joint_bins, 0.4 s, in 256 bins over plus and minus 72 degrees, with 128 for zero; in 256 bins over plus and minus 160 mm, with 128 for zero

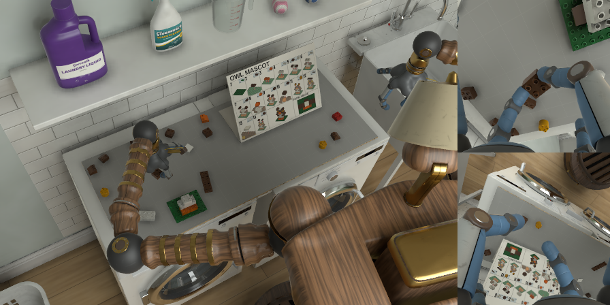R joints 70 101 -78 125 106 -94 -34, 531 -318 384, 0 0 -100, 0 100 0, 44, tips 0 -32 179, 146 0 158, 0 32 179, -146 0 158. L joints 82 75 -94 103 78 -83 56, 603 528 125, 8 -9 -99, -82 -57 -2, 25, tips 0 21 178, 126 0 172, 0 -23 178, -124 0 173. Torso joints 408. Base. Camera -360 587 1674, 53 -18 -83, -25 -97 5

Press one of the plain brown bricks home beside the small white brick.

128 128 128 128 128 128 128 57 128 128 128 128 128 128 128 128 128 128 128 128 143 129 120 154 127 126 109 13 128 128 128 124 128 130 128 128 128 132 128 130 128 128 128 128
